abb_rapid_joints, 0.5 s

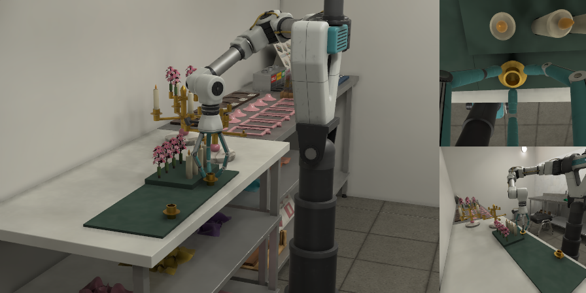R joints 91 48 -120 109 -101 62 4, 410 -181 49, 0 0 -100, -50 -87 0, 38, tips 0 -26 199, 23 13 199, -22 13 199. Torso joints 486. Base. Camera -466 1800 728, 38 -89 -26, -92 -39 0
MoveAbsJ [91.0,48.3,-120.1,109.3,-100.5,62.1,3.5], vmax, fine, tool0;
g_MoveTo 38.4;
Set_thumb [0.0,-25.6,198.8];
Set_index [22.9,12.7,198.9];
Set_middle [-21.6,12.5,199.2];
Set_torso [485.6];
Set_base [0.0,0.0,0.0];

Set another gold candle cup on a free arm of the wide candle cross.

MoveAbsJ [90.2,48.1,-120.2,108.7,-100.8,61.6,3.4], vmax, fine, tool0;
g_MoveTo 21.0;
Set_thumb [0.0,-17.5,199.7];
Set_index [15.0,8.6,199.7];
Set_middle [-12.1,7.6,200.1];
Set_base [0.0,0.2,0.0];
